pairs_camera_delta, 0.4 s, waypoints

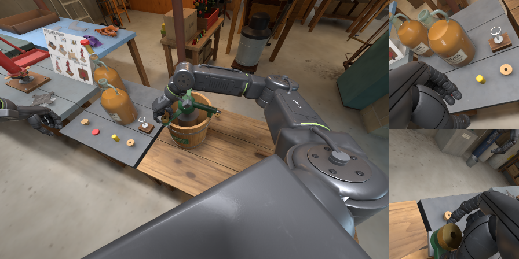R -124 -43 535, 0 56 83, -98 17 -12, 22, tips 6 14 105, 19 60 106, 5 38 58, -9 35 52, -18 34 47. L -491 0 455, 3 73 68, 1 68 -73, 23, tips 13 -21 105, 18 -56 106, 4 -57 106, -11 -57 103, -23 -59 92. Base. Camera 691, 0 -56 -83

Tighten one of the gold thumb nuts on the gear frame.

R: position x=+0 y=+0 z=+0 grip=-22 thumb thumb_x=-3 thumb_y=+16 thumb_z=-1 index index_x=+3 index_y=-16 index_z=-3 middle middle_x=+0 middle_y=+0 middle_z=-1 ring ring_x=+0 ring_y=+0 ring_z=+0 little little_x=+0 little_y=+0 little_z=+0 | L: position x=+0 y=+0 z=+0 thumb thumb_x=+0 thumb_y=+0 thumb_z=+0 middle middle_x=-1 middle_y=+0 middle_z=+0 ring ring_x=+0 ring_y=-1 ring_z=+0 little little_x=+0 little_y=+0 little_z=+0 | base forward=+0 left=+0 turn_left=+0.0
